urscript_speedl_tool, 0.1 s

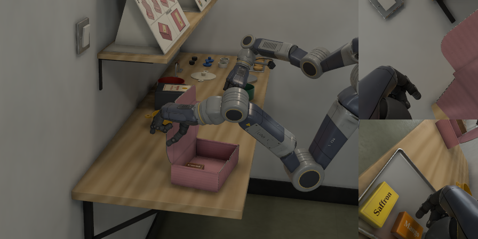R 225 770 2185, -30 95 6, -19 0 -98, 25, tips 15 19 125, 15 74 125, 6 44 74, -10 40 66, -22 39 60. L -33 623 1482, -47 87 18, 81 50 -31, 23, tips 15 -20 124, 15 -73 126, 7 -43 74, -10 -40 66, -21 -39 59. Base. Camera 799, 1 36 93, 100 -2 0

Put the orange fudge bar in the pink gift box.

speedl(in_tool([0.013, 0.000, 0.034, 0.00, 0.00, 0.00]), a=5) # right
rq_move(191) # right
set_thumb([0.000, 0.000, 0.000]) # right
set_index([0.000, 0.000, 0.000]) # right
set_middle([0.000, 0.000, 0.000]) # right
set_ring([0.000, 0.000, 0.000]) # right
set_little([0.000, 0.000, 0.000]) # right
speedl(in_tool([0.000, 0.000, 0.000, 0.00, 0.00, 0.00]), a=5) # left
rq_move(193) # left
set_thumb([0.000, 0.000, 0.000]) # left
set_index([0.000, 0.000, 0.000]) # left
set_middle([0.000, 0.000, 0.000]) # left
set_ring([0.000, 0.000, 0.000]) # left
set_little([0.000, 0.000, 0.000]) # left
set_base([0.000, 0.000, 0.00])
